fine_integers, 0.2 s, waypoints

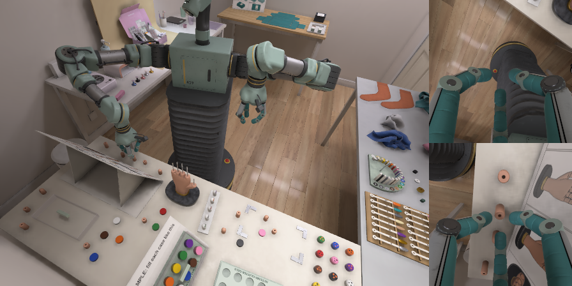R 428 -251 64, -1 0 -100, 84 -55 0, 28, tips 0 -22 147, 19 11 147, -19 11 147. L 375 249 324, -1 0 -100, 70 -71 -1, 28, tips 0 22 147, 19 -11 147, -19 -11 147. Base. Camera 1009 195 844, -68 -7 -73, -16 99 6
42848,-25059,6368,-27648,-14912,109,2795,0,-2165,14695,1920,1107,14652,-1912,1109,14674,37469,24944,32392,-29015,-11924,62,2788,0,2190,14679,1935,-1096,14685,-1865,-1107,14672,0,0,0

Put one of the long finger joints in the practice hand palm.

42858,-25038,5852,-28487,-13190,47,2813,0,-2203,14729,1979,1058,14654,-1881,1138,14640,37472,24963,32387,-29017,-11925,58,2811,0,2189,14684,1942,-1095,14692,-1890,-1132,14684,6,4,-1
